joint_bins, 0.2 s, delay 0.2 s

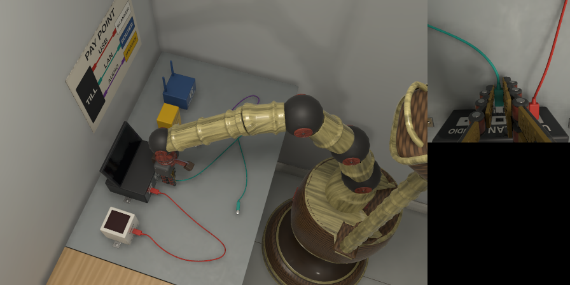R joints -24 25 11 83 0 61 17, 627 259 55, 1 0 -100, -12 99 0, 14. Torso joints 67. Camera 234 709 1408, 21 -42 -88, -90 -43 -1

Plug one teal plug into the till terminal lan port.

128 131 127 124 128 130 128 15 128
